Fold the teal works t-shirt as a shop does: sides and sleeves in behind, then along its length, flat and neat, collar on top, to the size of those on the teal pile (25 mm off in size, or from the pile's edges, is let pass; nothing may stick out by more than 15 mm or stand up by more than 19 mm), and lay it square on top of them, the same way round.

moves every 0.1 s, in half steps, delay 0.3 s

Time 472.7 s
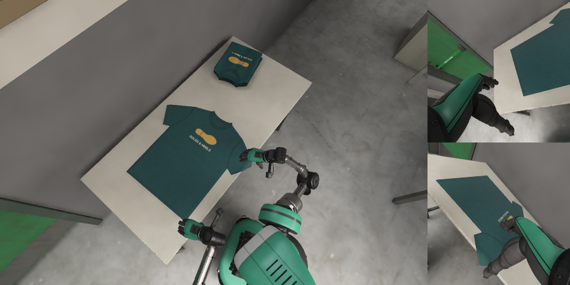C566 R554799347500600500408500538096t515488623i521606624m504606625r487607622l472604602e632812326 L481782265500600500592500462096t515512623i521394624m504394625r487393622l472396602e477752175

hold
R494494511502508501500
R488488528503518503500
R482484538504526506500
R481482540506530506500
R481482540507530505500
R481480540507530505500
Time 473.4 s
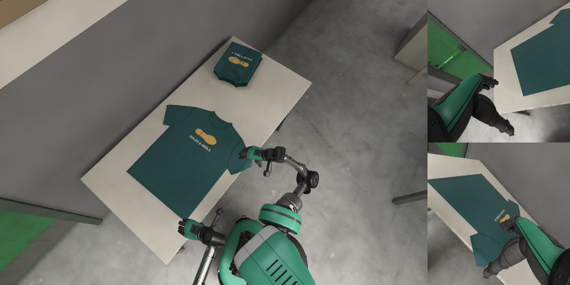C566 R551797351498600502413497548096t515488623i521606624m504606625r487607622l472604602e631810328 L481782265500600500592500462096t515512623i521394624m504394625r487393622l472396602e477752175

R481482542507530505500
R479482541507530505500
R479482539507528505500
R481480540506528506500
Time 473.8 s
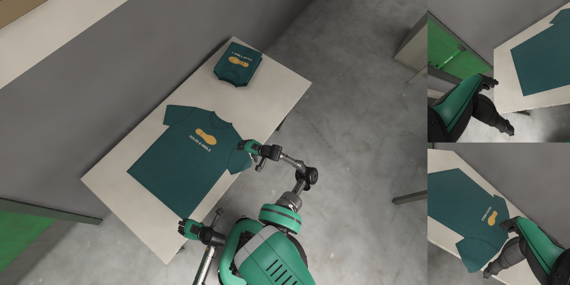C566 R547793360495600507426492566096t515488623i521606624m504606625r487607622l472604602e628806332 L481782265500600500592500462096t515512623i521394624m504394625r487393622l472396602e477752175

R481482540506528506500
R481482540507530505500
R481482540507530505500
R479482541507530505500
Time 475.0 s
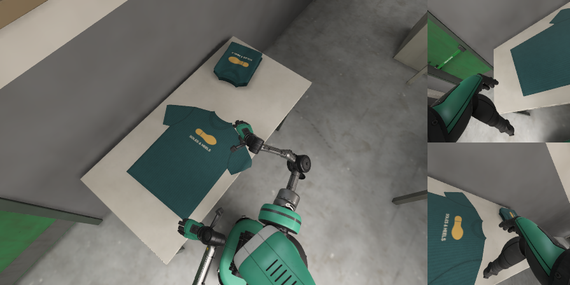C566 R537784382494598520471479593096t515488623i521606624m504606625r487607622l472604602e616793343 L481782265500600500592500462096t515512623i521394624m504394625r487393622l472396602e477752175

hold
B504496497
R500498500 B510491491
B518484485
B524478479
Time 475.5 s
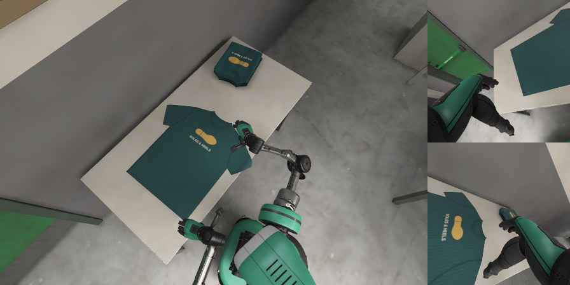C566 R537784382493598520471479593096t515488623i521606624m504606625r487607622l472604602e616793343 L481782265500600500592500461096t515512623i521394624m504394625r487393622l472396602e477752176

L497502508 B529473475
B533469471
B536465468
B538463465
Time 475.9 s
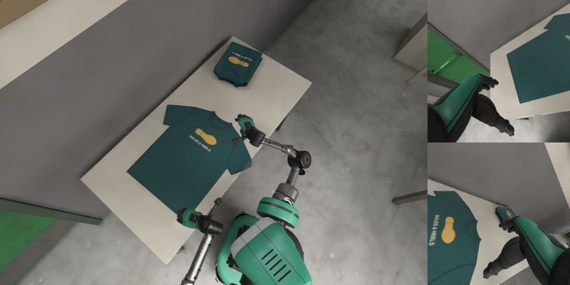C566 R541784396495598520476479595096t515488623i521606624m504606625r487607622l472604602e617793352 L478782282500600500590500456096t515512623i521394624m504394625r487393622l472396602e469752193

B539463465
B539463465
B537465467
B534468470
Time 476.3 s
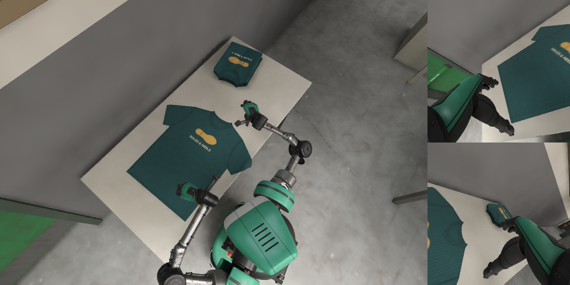C566 R551784423497598520487479597096t515488623i521606624m504606625r487607622l472604602e622793368 L476782317500600500584500446096t515512623i521394624m504394625r487393622l472396602e459752224

B530472473
B525476477
B520482483
B513488489
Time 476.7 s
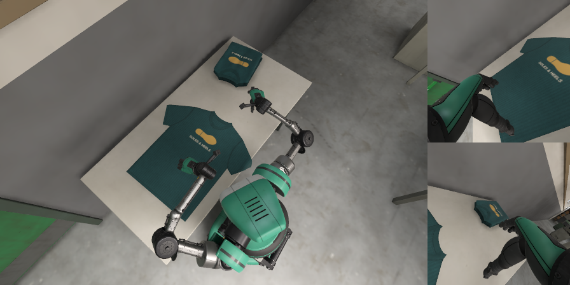C566 R560785440499598520494479598096t515488623i521606624m504606625r487607622l472604602e627793382 L477782340500600500580500440096t515512623i521394624m504394625r487393622l472396602e452752254

B506494495
hold
hold
hold
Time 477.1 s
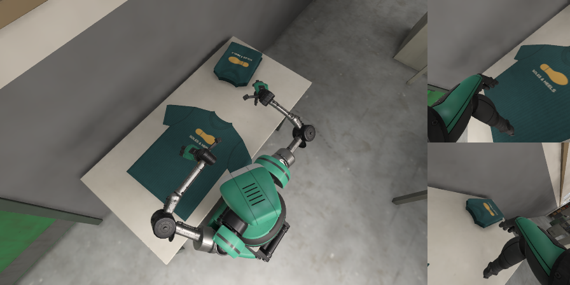C566 R565785449499598520498480598096t515488623i521606624m504606625r487607622l472604602e630793388 L478782352500600499578499437096t515512623i521394624m504394625r487393622l472396602e450752266

hold
hold
hold
hold
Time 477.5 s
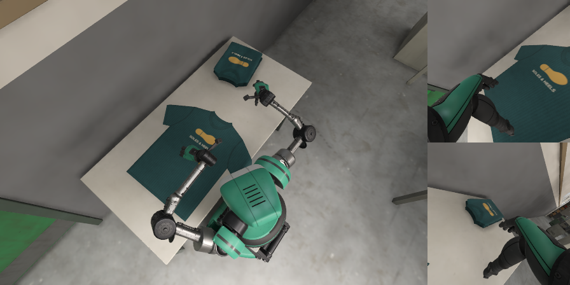C566 R565784448499598521498479598096t515488623i521606624m504606625r487607622l472604602e630793388 L478782351500600500578500437096t515512623i521394624m504394625r487393622l472396602e450752266

hold
R501492498 L501492498e496506505
R503478499e497490503 L503478499e495506513
R503460497502500501500e494478504 L504462499502500501500e497498514
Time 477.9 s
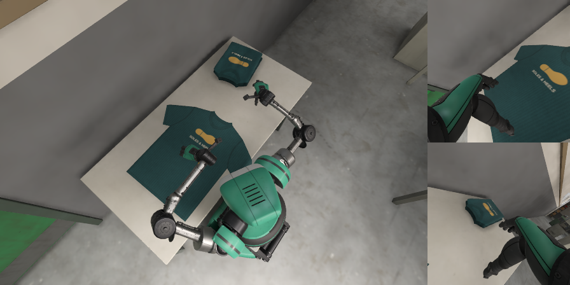C566 R565784448499598521498479598096t515488623i521606624m504606625r487607622l472604602e630793388 L478782351500600500578500437096t515512623i521394624m504394625r487393622l472396602e450752266

R503448497e497464503 L503450497e502488511
R503446497e494458504 L503446497e504486512
R501452498500500500500e497458503 L501452498e505484510
R497456501e501456498 L499458502e506478506
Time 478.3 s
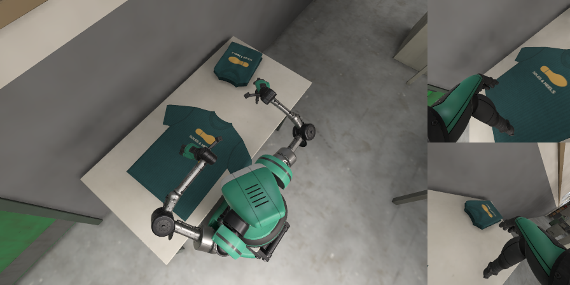C566 R566776448499598522498478598096t515488623i521606624m504606625r487607622l472604602e629788389 L479774351500600501578501437096t515512623i521394624m504394625r487393622l472396602e449751268

R497462501e503454497 L497460501e507476505
R500456500e503452497 L500458500e508474503
R500460500e503454497 L501460498e508476503
R500464500e503460499 L500464500e504480506
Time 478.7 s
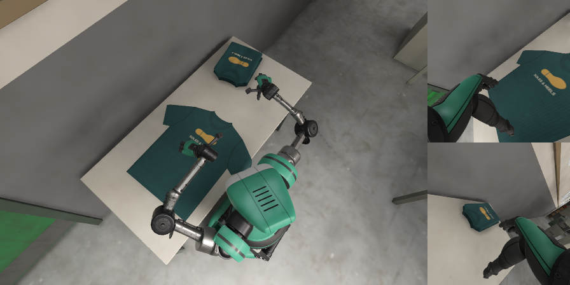C566 R565767447499598521498478598096t515488623i521606624m504606625r487607622l472604602e628778389 L479764351500600501578500437096t515512623i521394624m504394625r487393622l472396602e451747270

R499464502e501460498 L497466501e506482506
R497462501e501458498 L497464501e507484509
R497468501498500499500e501462498 L497468501e507488509
R500482500e498478499 L499482502498500499500e504502512
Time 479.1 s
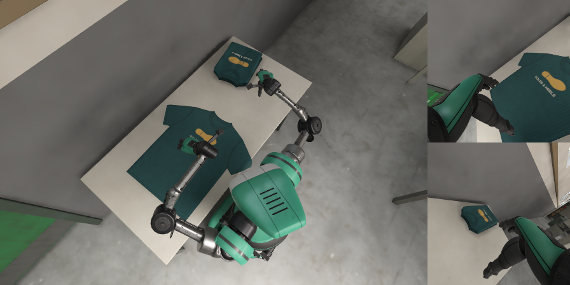C566 R565758448499598521498478598096t515488623i521606624m504606625r487607622l472604602e629769388 L479756351500600500578500437096t515512623i521394624m504394625r487393622l472396602e452742271

R499494502e496496501 Le502510513
R497504501
hold
hold
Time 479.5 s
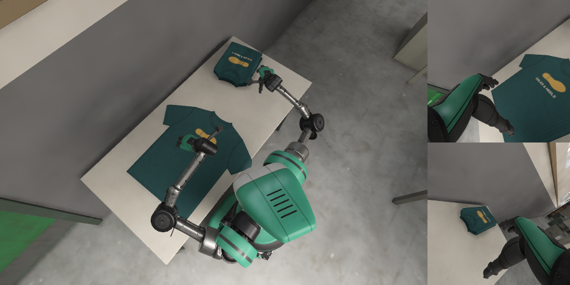C566 R565754448499598521498479598096t515488623i521606624m504606625r487607622l472604602e629764388 L478752351500600500578499437096t515512623i521394624m504394625r487393622l472396602e453742273

hold
R489510500500496500500t500501500i500499500m500499500r500499500l500499500 L487512495t500499500i500501500m500501500r500501500l500501500e493500485
R476526502498492499500t500502501i500498501m500498500r500498500l500499501 L472526496t500498501i500502501m500502500r500502500l500501501e487496470
R464536504499490497500t500507502i500496501m500497500 L461538497t500493502i500504501m500503500r500502500e484488456
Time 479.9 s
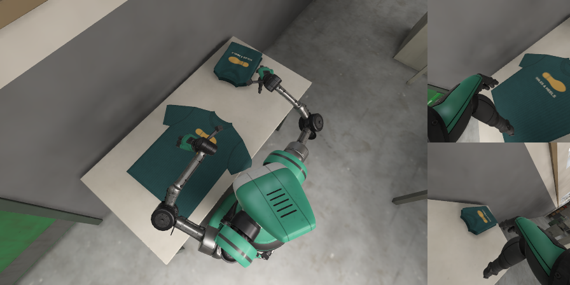C566 R565754448499598521498479598096t515488623i521606624m504606625r487607622l472604602e628764388 L478752351500600500578499437096t515512623i521394624m504394625r487393622l472396602e453742273

R462538505498488499500t500502501i500498501m500497500r500497500l500498502 L457540495t500498501i500502501m500503500r500503500l500502502e483490452
R457544506496486499500l500498501 L453546494l500502501e484504456
R456546505496486499500t500501500i500498500m500498500r500498500l500499500 L451548493t500499500i500502500m500503500r500502500l500501500
R453550506496486499500t500504501i500497501m500499500r500498500l500499500 L447552494t500496501i500503501m500501500r500502500l500501500
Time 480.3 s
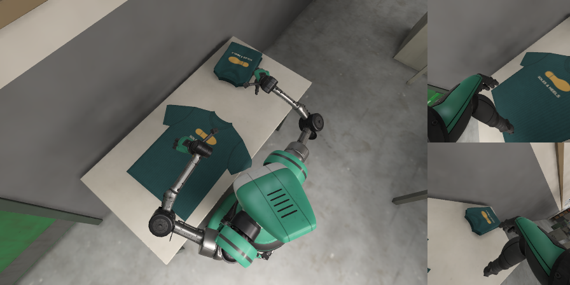C566 R558761449499598519491481598095t515492624i521602625m504604625r488604622l472603603e628765388 L471760350500600499578499437095t515507624i521398625m504396625r488396622l472397603e450741265

R449556507496484499500t500512502i500494501m500497500r500496500l500499500 L443556494t500488502i500506501m500503500r500504500l500501500
R446558508496482499500t500501500i500499500m500499500r500497500 L439558493t500499500i500501500m500501500r500503500
R444558508498482499500t500508501i500496500m500497500r500496500l499501500 L437560492t500491502i500505501m500503501r500504500l499500500
R442562509497482501500t500496499i500502499r500498500 L437562492t500504499i500498499m500502500r500502500
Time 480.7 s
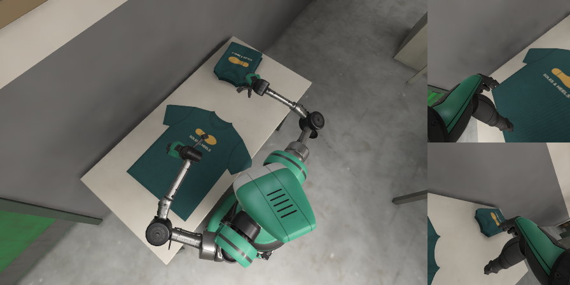C566 R548773450499599516480484597089t515496625i521599626m504602625r488601622l473597606e628761389 L460771349500600500578499437089t515504625i521401626m504399625r488399622l473403606e447747257

R440564508496482501500t500500499i500501500r500496500l499500500 L436566494t500501500i500499500m500501500r500504500l499499500
R437566509494482498500t500510501i500495501m500496500 L432568493t500491501i500504501m500503500
R437566509496480499500t500501499i500496500m500495500r500496500l500497501 L431568492t500501499i500502500m500504500r500505500l500501500e496524469
R435566509496480501500t500501499i500498499m500495500r500497500l500499501 L431568492i500502499m500505500r500503500
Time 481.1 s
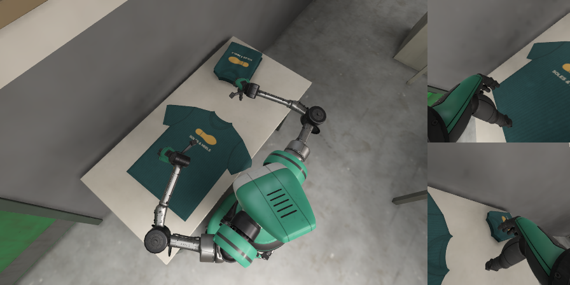C566 R536786452498599513467487594085t515498625i521598626m504599625r488597622l472597606e625748390 L446784348501600500578499437085t515502626i521402626m504402625r488403622l473405607e445755250

R435566509496480501500i500500499m500495500r500496500l500497501 L431568492t500503498i500501499m500504500r500504500l500502501
R435566509496480499500t500501499i500498499m500496500 L432568493t500501499i500501499m500505500l500502501
R437568509496480499500t500504500i500496500m500495500r500496500l500496502 L432568493t500498500i500503500m500505500r500504500l500503502
R437566509496480501500i500495500 L432568493t500497500i500503500m500504500
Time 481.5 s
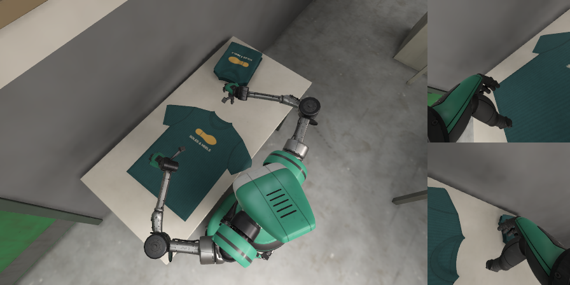C566 R523800454498600510454491588077t515502624i521594626m504593625r488593622l472594607e612735394 L431799346501600500578499437080t515501625i521405626m504406625r488407622l472406607e445760245

R437564509497482501500t500507500m500498500r500496500l500496501 L432566493i500504500m500504500r500504500l500504501
R440562508498482499500t501517500i500492501m500496500 L437564492t500497500i500504500m500503500e503518499
R442560509496482499500t500504500i500496500m500496500r500496500l500497500 L439562493t500497500i500503500m500504500r500504500l500502500e503516503
R442558509496482501500t500505500i500496500m500497500 L441560494501500503500i500504500e504518508
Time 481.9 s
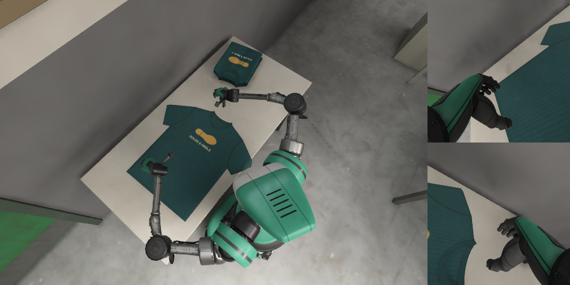C566 R510814456498600506442494581068t515506624i521589625m504589625r488589622l472590609e595734398 L417814344501600500578499437073t515498625i521409626m504411626r488411621l473411609e445766243

R444556508497484501500t500509499i500493499m500495500r500497500l500498500 L443558494t500497500i500504500m500504500r500503500l499499499
R450550508498486499500t500498500i500498500m500497500r500498500 L449550494t500497500i500504500l499498499
R457548506498486499500t500497500m500499500l500498500e427522495 L453546494i500504500m500503500r500503500l499497498
R465540502498488499500t499495500i500499500m500498500r500497500l500497500e416500485 L457540495t500497500i500504500l499492498
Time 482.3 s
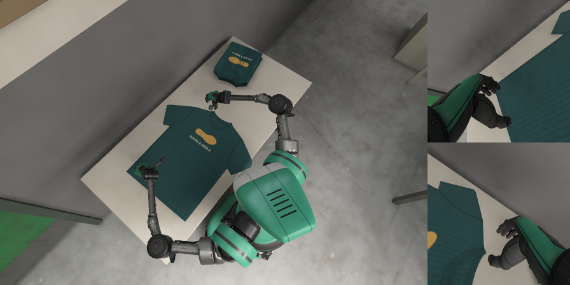C566 R498827457499600503432497573053t515516624i521583626m504585625r488585622l472587609e580741400 L404827343500600500578500437065t515495625i521414626m504416626r488415622l474417611e446770245

R476520506t500497500i500499500m500499500r500498500l500498500e430490481 L462538495t500497500
R490506505e465496490 L470528495t500496500
Rt500499500i500501500e493496495 L486514497
R503498499499500502500 Lt500497500i500502500m500501500
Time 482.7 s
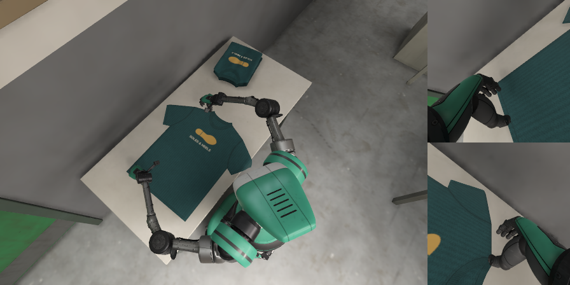C566 R490835458500600502426499568053t515513624i521581625m504582625r488582622l472583609e565743397 L395836342500600500578500437058t515492625i521418626m504418626r488418622l473412610e447774249

Lt500490499i500506499m500503499
Lt500499500i500501500m500501500l500504500
R500500500 Li500498500m500499500l500506500
R510492508 Ll500505500
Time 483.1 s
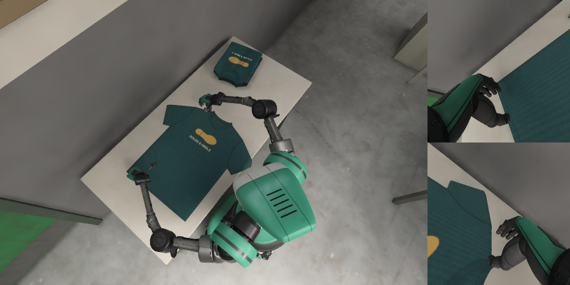C566 R490835458499600502426498568054t515513624i521581625m504582625r488582622l472583609e565743397 L393838342500600500578500437052t515487625i521421625m504419625r488418622l472410609e447774250

R527480518502502501500
R549466528504504501500
R570456536503508503500
R585450537502508505500
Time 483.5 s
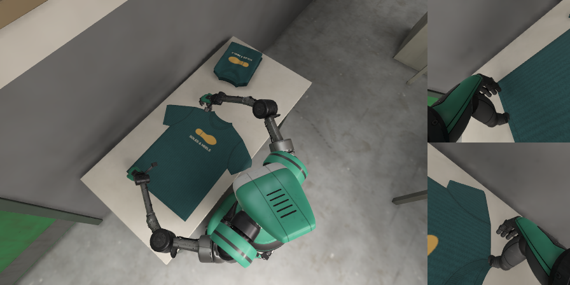C566 R492834460499600502427498568054t515513624i521581625m504582625r488582622l472583609e567742397 L393838342500600500578500437054t515488625i521419625m504419625r488418622l472416609e447774250

R595450532502508507500
R598452523499508508500e608480496
R595460507498506512500e617496493
R584468490496504516500e621514488
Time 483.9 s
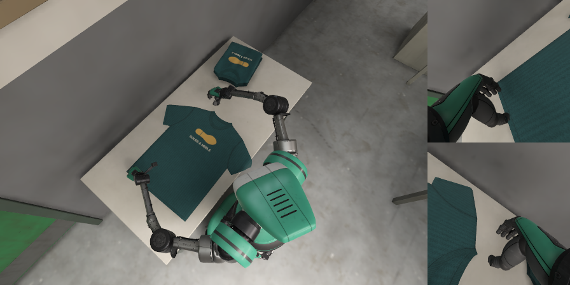C566 R509824468496600505431494572054t515513624i521581625m504582625r488582622l472583609e582736398 L393838342500600500578500437054t515488625i521419625m504418625r488418622l472416609e447774250

R565478472495500519500
R539484457494496523500
R510488444492494527500e591558477
R485488435494490528500e576574478
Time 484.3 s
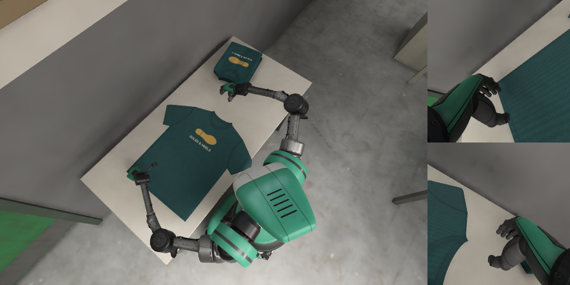C566 R527817466484599503434487574054t515513624i521581625m504582625r488582622l472583609e607737396 L393838342500600500578500437054t515488625i521419625m504418625r488418622l472416609e447774250

R467482431496488528500e558576476
R457478429496486528500
R452474434497486526500
R453472443500486523500e516560486
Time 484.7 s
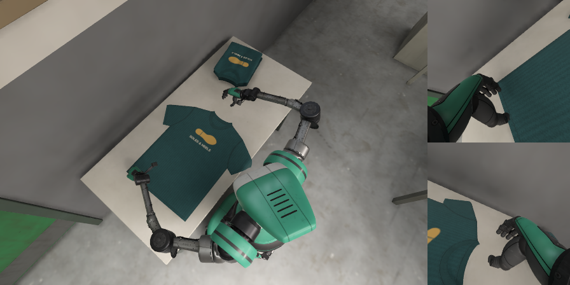C566 R524814453465594498433477570054t515513624i521581625m504582625r488582622l472583609e624751391 L393838342500600500578500437054t515488625i521419625m504418625r488418622l472416609e447774250

R459474453502488518500e510550489
R472480466500492513500e502536494
R485490482500496506500e501520496
Re501510498
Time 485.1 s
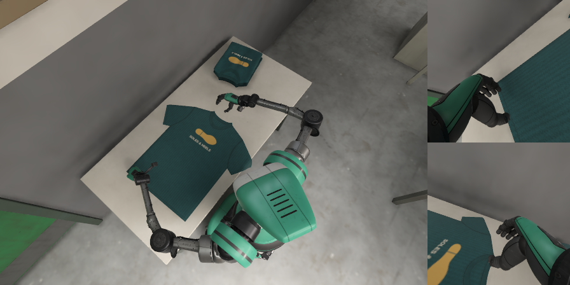C566 R514809441450587493431466564054t515513624i521581625m504582625r488582622l472583609e628764389 L393838342500600500578500437054t515488625i521419625m504418625r488418622l472416609e447774250

hold
hold
hold
R502502505
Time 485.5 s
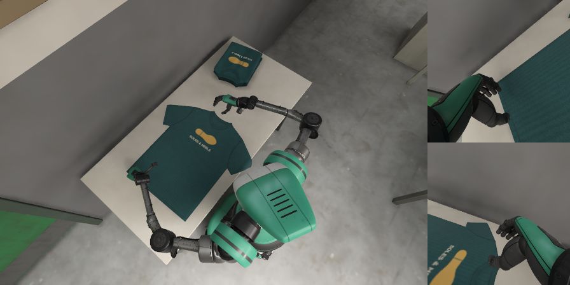C566 R512807439448585492431464563054t515513624i521581625m504582625r488582622l472583609e628766388 L393838342500600500578500437054t515488625i521419625m504418625r488418622l472416609e447774250

R508506513498504499500
R513512524499506497500e498514499
R516520533499508496500e497528497
R516528538498510495500e489534500
R515534541498510493500e485536501
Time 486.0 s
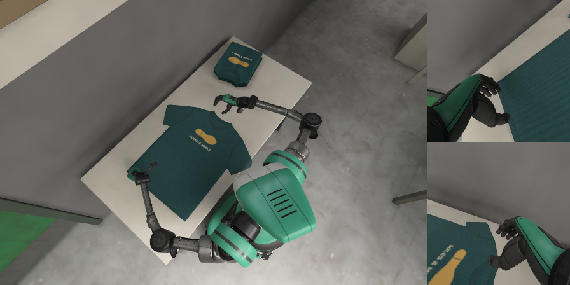C566 R513808440448585492432464564054t515513624i521581625m504582625r488582622l472583609e628767388 L393838342500600500578500437054t515488625i521419625m504418625r488418622l472416609e447774250

R512544543497510490500e478540503
R505550540495508490500e471542504
R494556534494506487500e461544507
R480556527495504485500e452542510
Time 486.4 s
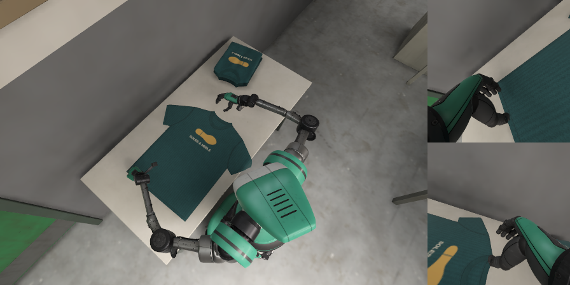C566 R516815449452588495435468569054t515513624i521581625m504582625r488582622l472583609e625775388 L393838342500600500578500437054t515488625i521419625m504418625r488418622l472416609e447774250

R467554520495502483500e442536513
R455550512496498482500e433530514
R447540506499496480500e426522516
R440528502500494481500e424512517
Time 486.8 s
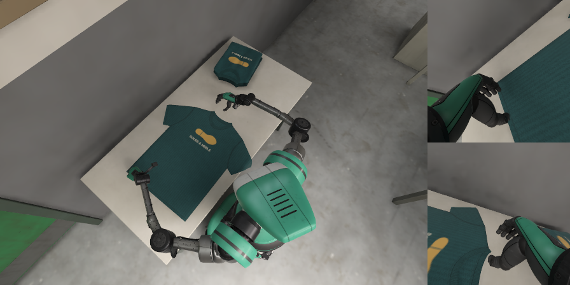C566 R513829455462592491434480573054t515513624i521581625m504582625r488582622l472583609e614784390 L393838342500600500578500437054t515488625i521419625m504418625r488418622l472416609e447774250

R436518500503492480500e421502518
R436508500506492479500e422492516
R439494499508492477500e424486515
R444484501510492478500e430480511
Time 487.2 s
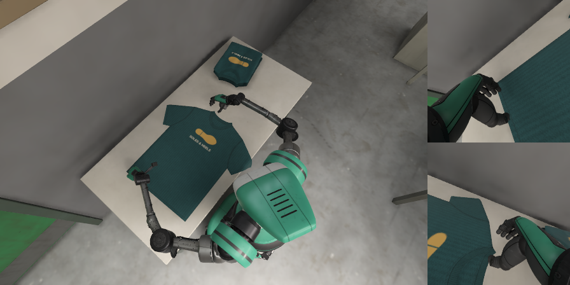C566 R503835456474596489429489570054t515513624i521581625m504582625r488582622l472583609e598787394 L393838342500600500578500437054t515488625i521419625m504418625r488418622l472416609e447774250

R454480503511492481500e439478510
R463474504510494484500e449476505
R471476504509496486500e458478504
R479480505508498490500e470482502
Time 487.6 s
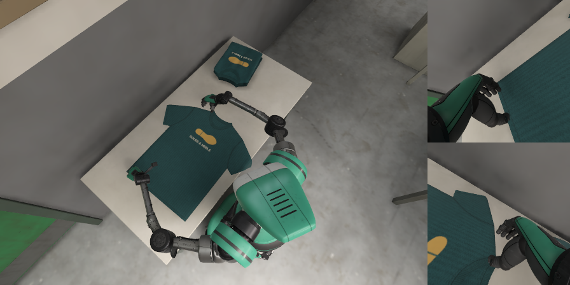C566 R491834456490599493424497565054t515513624i521581625m504582625r488582622l472583609e583784396 L393838342500600500578500437054t515488625i521419625m504418625r488418622l472416609e447774250

R489488502505498493500
R494492500
hold
hold
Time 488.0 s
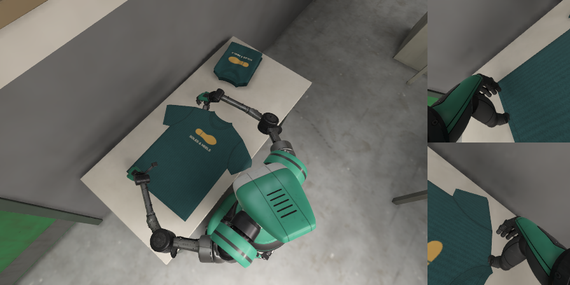C566 R486830457500600499422500563054t515513624i521581625m504582625r488582622l472583609e576780397 L393838342500600500578500437054t515488625i521419625m504418625r488418622l472416609e447774250

R499512502t500501500i500499500r500499500 L497508501t500499500i500501500r500501500l500501500
R497526503m500499500 L494516500t500494499i500503500m500502500
R495540502 L490524498t500500499i501500500m499500500
R493546502502500501500 L489528500t499500500i501500500m500501500
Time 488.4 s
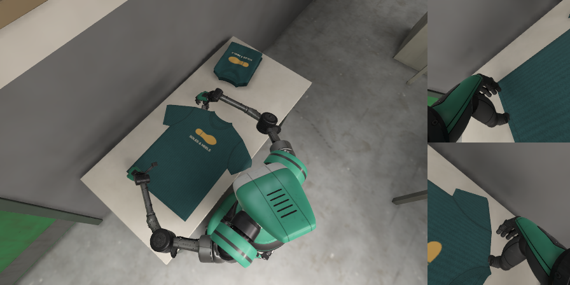C566 R485830458500600500422500562054t515513624i521581625m504582625r488582622l472583609e575780397 L393838342500600500578500437054t515488625i521419625m504418625r488418622l472416609e447774250

R493550502 L489532500t500502500i500499500
R493550502 L489532500
R494550504 L487530500
R495548502 L489528500
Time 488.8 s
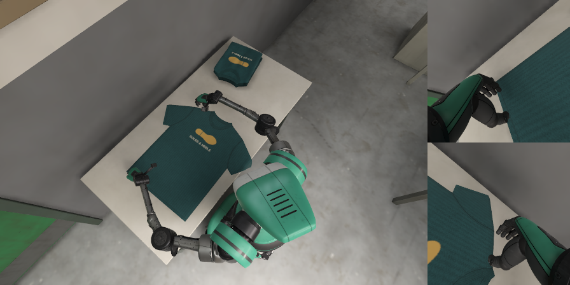C566 R484838458500600500422500562053t515513624i521581626m504581625r488581622l472583609e572783395 L391844342500600500578500437052t515486624i522420625m504419625r488419622l472417609e448777253

R495542502 L490526498
R495532502499502502500 L494520500
R496516501 L496510499
hold
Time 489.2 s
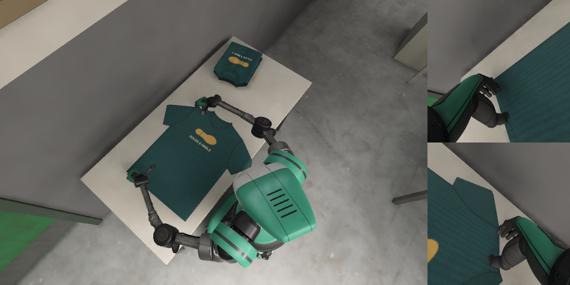C566 R483849459500600500422500562052t515513624i521581626m504581625r488581622l472583609e567786392 L388850342500600500578500437051t515486624i521420625m504420625r488419622l472417609e450780256

R500500500
R502500501
hold
R500500500 L500502500
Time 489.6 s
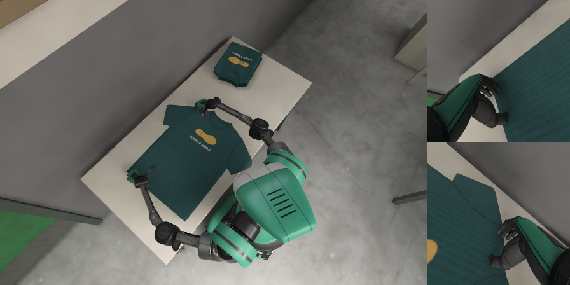C566 R482852459499600500422500563052t515513624i521581626m504581625r488581622l472583609e565787391 L387852342500600500578500437051t515486624i521420625m504420625r488419622l472417609e450780257

R500504500 L500506500
R500506500 L500506500
R500508500 L501506498
R500506500 L501506498
